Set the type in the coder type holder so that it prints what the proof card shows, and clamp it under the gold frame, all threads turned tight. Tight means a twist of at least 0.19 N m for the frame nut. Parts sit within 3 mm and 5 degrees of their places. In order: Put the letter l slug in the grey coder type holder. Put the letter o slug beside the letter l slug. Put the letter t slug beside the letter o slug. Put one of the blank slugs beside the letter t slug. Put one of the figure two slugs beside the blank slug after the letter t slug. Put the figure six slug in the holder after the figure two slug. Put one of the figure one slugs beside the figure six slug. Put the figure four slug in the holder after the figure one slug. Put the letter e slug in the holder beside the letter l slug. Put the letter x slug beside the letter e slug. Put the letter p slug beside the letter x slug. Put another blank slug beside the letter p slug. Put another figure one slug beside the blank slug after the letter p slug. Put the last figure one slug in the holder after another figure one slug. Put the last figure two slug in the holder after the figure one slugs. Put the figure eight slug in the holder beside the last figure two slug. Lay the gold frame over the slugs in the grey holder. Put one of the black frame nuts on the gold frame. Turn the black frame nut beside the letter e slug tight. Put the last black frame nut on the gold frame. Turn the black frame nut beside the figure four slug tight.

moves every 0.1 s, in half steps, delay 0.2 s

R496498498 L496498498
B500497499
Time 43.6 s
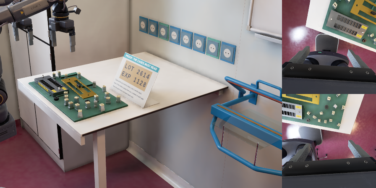C524 R414626642500600500579500439110e348591607 L345643720500600500579500439110e268591712

B502489495
B503478489
L503500497 B504466484
B505455480
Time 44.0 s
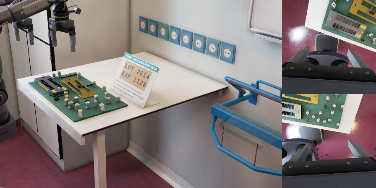C524 R417625638500600500579500438110e351591604 L349643718500600500578500438110e272591710

B507446476
B507440472
B507435469
B507433468
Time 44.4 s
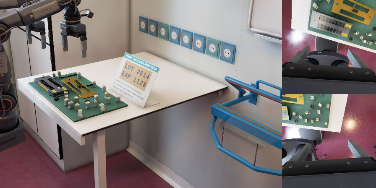C524 R434625618500600500574500433110e367591588 L373643702500600500574500433110e295591700

R496498499 B508431468
B508432469
B507437471
B507442473
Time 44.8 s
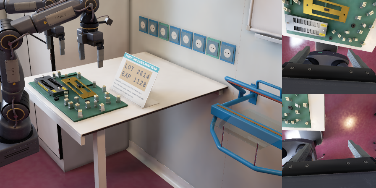C524 R456626589500600500568500426110e385591566 L402643678500600500568500426110e324591684

B506449476
B506456479
B504467484
B503477489
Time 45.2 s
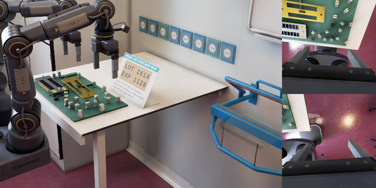C524 R470626565500600500562500422110e398591547 L423643658500600500562500422110e345591670

B501489495
hold
hold
hold
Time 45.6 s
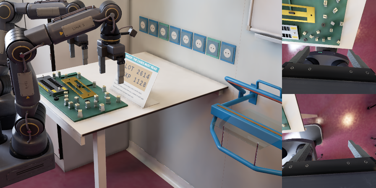C524 R473625559500600500561500421110e401591542 L428643653500600500561500420110e351591665

hold
hold
hold
hold
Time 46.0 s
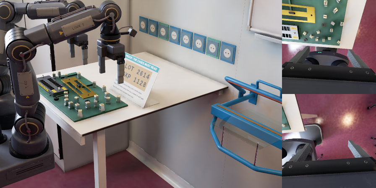C524 R473626559500600500561500420110e401591542 L428643653500600500561500420110e351591665

L489492518500502500460
L479484539500504500460
L466474570500506500460
L455468590500508500500
L449462605500510500500
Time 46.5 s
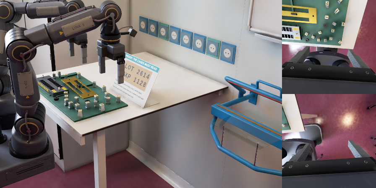C524 R473626559500600500561500421110e401591542 L426641658500600500559500419110e347591667

L448460609500510500460
L448460611500510500460
L448462607500510500462
L458468586502508500500
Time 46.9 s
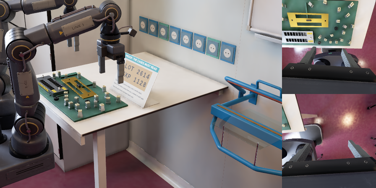C524 R473626559500600500561500421110e401591542 L416633680500600499553500415058e339591672

L470478560502506500500
L483488530
hold
hold
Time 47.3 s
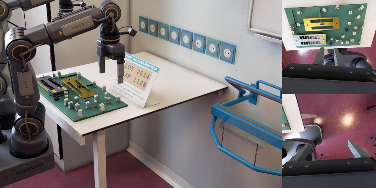C524 R473625559500600500561500421110e401591542 L408628696500600500549500413028e337592674

hold
hold
hold
L496498499
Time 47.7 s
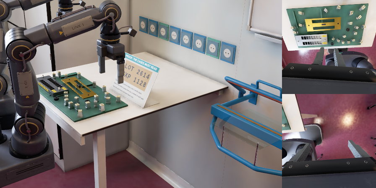C524 R473625559500600500561500421110e401591542 L408627696500600500549500413028e337592674

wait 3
L500524490500496498500
L505552481500492498500
L509586469500486500500
L514610462500480500500
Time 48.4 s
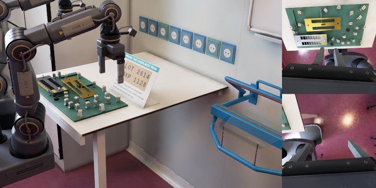C524 R473626559500600500561500421110e401591542 L409631695500600500550500413028e336592674

L516626454500476500500
L518628452500476500500
L518626452500476498500
L518624452500476498500
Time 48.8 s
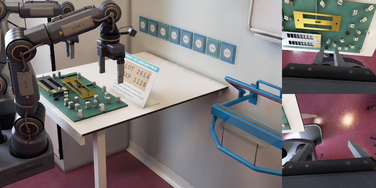C524 R473625559500600500561500421110e401591542 L412654687500600500562501422028e335591673

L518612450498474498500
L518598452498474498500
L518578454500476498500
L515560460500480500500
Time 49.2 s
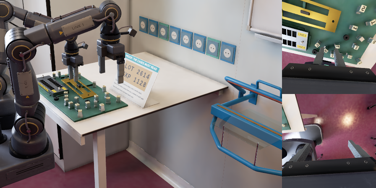C524 R473626559500600500561500421110e401591542 L416679677500600500575500434028e342592673

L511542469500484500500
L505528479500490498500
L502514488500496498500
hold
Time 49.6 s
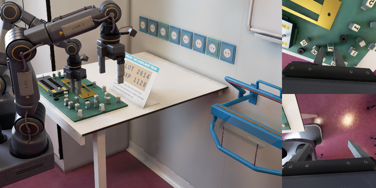C524 R473626559500600500561500421110e401591542 L420692669500600501584500446028e352593671

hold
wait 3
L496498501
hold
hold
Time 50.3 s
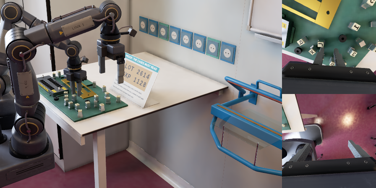C524 R473626559500600500561500421110e401591542 L420693668500600500584500446028e353593671

L498498500
hold
L498494500
L501478504
L504456511
L509424518
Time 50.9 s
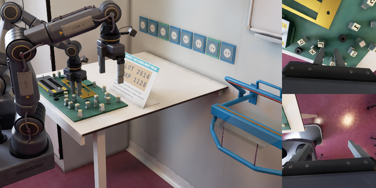C524 R473626559500600500561500421110e401591542 L420692669500600500584500446028e352593671

L511404520
L511410518
L506436515
L503464509
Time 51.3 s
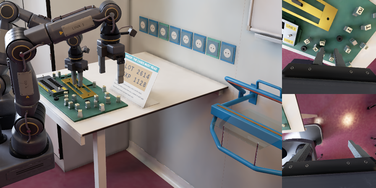C524 R473626559500600500561500421110e401591542 L422678672501600500584500446028e348592671

hold
L498498500500498500500
hold
hold
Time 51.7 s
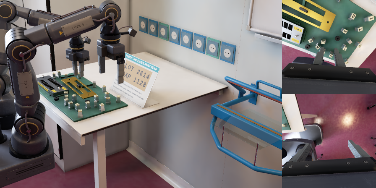C524 R473626559500600500561500421110e401591542 L423669674500600500584500446028e347592671

L492516501
L488538502
L479564503
L475580502
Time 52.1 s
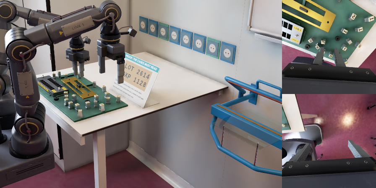C524 R473626559500600500561500421110e401591542 L423672674500600500584500446028e347592671

L471578501
L471564501498502500500
L478542500
L484528501500500500500
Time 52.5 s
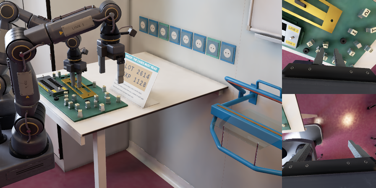C524 R473626559500600500561500421110e401591542 L418687674500600500584500446028e348593673

L492514501
L496504499
hold
hold
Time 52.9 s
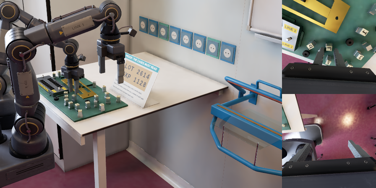C524 R473626559500600500561500421110e401591542 L416693675500600500584500446028e349593673

L498520500500502500500
L498540500
L496542499
L498528500
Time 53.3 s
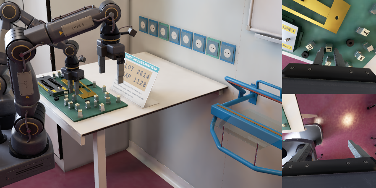C524 R473626559500600500561500421110e401591542 L416697674500600500584500445028e351594673

L498512500
L496504499
hold
L498498500500500500482
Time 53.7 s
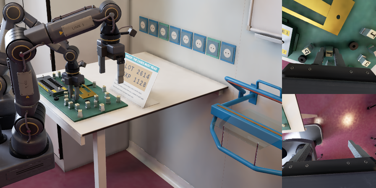C524 R473626559500600500561500421110e401591542 L416701674500600500584500445028e353594674

hold
hold
hold
hold
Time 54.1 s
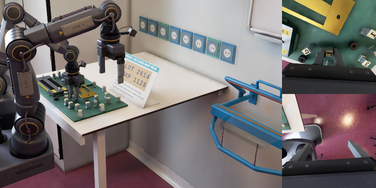C524 R473626559500600500561500421110e401591542 L416701674500600500584500445017e353594674

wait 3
L498476500
L498450500500502500500
L493420503500508500500
L491412509500516500500
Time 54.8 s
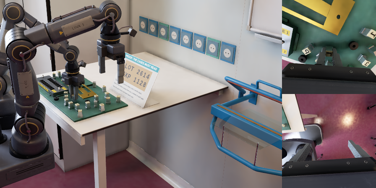C524 R473626559500600500561500421110e401591542 L416698674500600500584500445017e351594673

L483436519500534500500
L475476532500552500500
L464496545500574500500
L457500554500592500500
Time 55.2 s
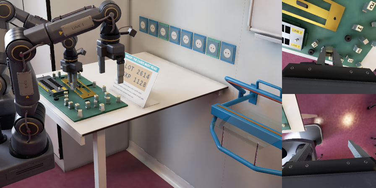C524 R473626559500600500561500421110e401591542 L413684677500600500573500431017e342592674

L454500557500602500500
L454500559500604500500
L454498557502602500500
L452498557502602500500
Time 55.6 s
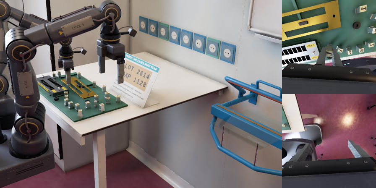C524 R473625559500600500561500421110e401591542 L406684687500600500525500403017e336593676

L454500557500602500500
L457500556500598500500
L464498545500582500500
L473498530502556500500
